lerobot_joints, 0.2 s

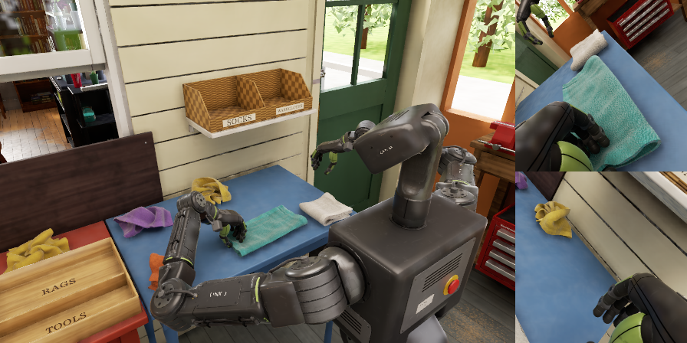R joints 82 65 -70 99 81 -54 10, 563 -287 925, 18 9 -98, 89 41 20, 30, tips 15 24 125, 21 69 125, 4 70 125, -13 70 122, -28 72 109. L joints 58 40 -49 88 97 -78 -51, 498 134 817, 2 -11 -99, -5 99 -11, 24, tips 15 -27 124, 21 -67 126, 4 -67 125, -12 -65 122, -27 -66 109. Torso joints 291. Base. Camera -296 553 1536, 74 -48 -46, -55 -83 -2
{"right_j1.pos": 81.6, "right_j2.pos": 65.4, "right_j3.pos": -70.5, "right_j4.pos": 99.2, "right_j5.pos": 81.0, "right_j6.pos": -53.9, "right_j7.pos": 10.3, "right_grip.pos": 31, "right_thumb_x.pos": 14.7, "right_thumb_y.pos": 24.3, "right_thumb_z.pos": 124.6, "right_index_x.pos": 21.1, "right_index_y.pos": 69.2, "right_index_z.pos": 125.2, "right_middle_x.pos": 3.7, "right_middle_y.pos": 69.6, "right_middle_z.pos": 125.3, "right_ring_x.pos": -12.9, "right_ring_y.pos": 70.2, "right_ring_z.pos": 121.6, "right_little_x.pos": -28.0, "right_little_y.pos": 71.8, "right_little_z.pos": 109.0, "left_j1.pos": 58.0, "left_j2.pos": 39.7, "left_j3.pos": -49.1, "left_j4.pos": 88.0, "left_j5.pos": 96.9, "left_j6.pos": -77.8, "left_j7.pos": -50.5, "left_grip.pos": 25, "left_thumb_x.pos": 15.0, "left_thumb_y.pos": -27.5, "left_thumb_z.pos": 124.4, "left_index_x.pos": 20.8, "left_index_y.pos": -66.7, "left_index_z.pos": 125.5, "left_middle_x.pos": 3.9, "left_middle_y.pos": -66.6, "left_middle_z.pos": 125.3, "left_ring_x.pos": -12.4, "left_ring_y.pos": -64.6, "left_ring_z.pos": 121.5, "left_little_x.pos": -27.0, "left_little_y.pos": -66.3, "left_little_z.pos": 109.0, "t1.pos": 291.3, "forward.pos": 0.0, "left.pos": 0.0, "turn_left.pos": 0.0}

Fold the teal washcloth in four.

{"right_j1.pos": 81.6, "right_j2.pos": 65.3, "right_j3.pos": -70.5, "right_j4.pos": 99.1, "right_j5.pos": 80.9, "right_j6.pos": -54.0, "right_j7.pos": 10.3, "right_grip.pos": 31, "right_thumb_x.pos": 14.9, "right_thumb_y.pos": 24.2, "right_thumb_z.pos": 124.6, "right_index_x.pos": 21.1, "right_index_y.pos": 69.7, "right_index_z.pos": 125.2, "right_middle_x.pos": 3.7, "right_middle_y.pos": 69.7, "right_middle_z.pos": 125.3, "right_ring_x.pos": -12.9, "right_ring_y.pos": 70.3, "right_ring_z.pos": 121.5, "right_little_x.pos": -27.9, "right_little_y.pos": 72.0, "right_little_z.pos": 109.0, "left_j1.pos": 57.9, "left_j2.pos": 39.7, "left_j3.pos": -49.3, "left_j4.pos": 87.8, "left_j5.pos": 96.7, "left_j6.pos": -77.8, "left_j7.pos": -50.6, "left_grip.pos": 17, "left_thumb_x.pos": 15.0, "left_thumb_y.pos": -31.4, "left_thumb_z.pos": 124.4, "left_index_x.pos": 20.8, "left_index_y.pos": -61.3, "left_index_z.pos": 125.6, "left_middle_x.pos": 3.9, "left_middle_y.pos": -61.6, "left_middle_z.pos": 125.3, "left_ring_x.pos": -12.4, "left_ring_y.pos": -59.7, "left_ring_z.pos": 121.5, "left_little_x.pos": -27.0, "left_little_y.pos": -62.1, "left_little_z.pos": 108.9, "t1.pos": 291.2, "forward.pos": 0.0, "left.pos": -0.1, "turn_left.pos": 0.0}
